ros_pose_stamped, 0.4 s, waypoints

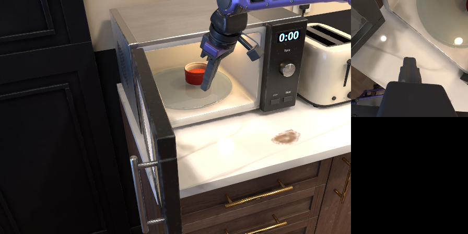R 570 -233 148, 34 -12 -93, -22 -98 5, 0. Camera 263 457 545, 42 -73 -54, -88 -47 -6
pose: {position: {x: 0.5702, y: -0.2330, z: 0.1476}, orientation: {x: 0.977, y: -0.102, z: 0.180, w: 0.043}}
gripper: {position: 0.0000}

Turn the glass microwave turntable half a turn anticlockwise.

pose: {position: {x: 0.6210, y: -0.2547, z: 0.1054}, orientation: {x: 0.938, y: -0.165, z: 0.297, w: 0.071}}
gripper: {position: 0.0001}
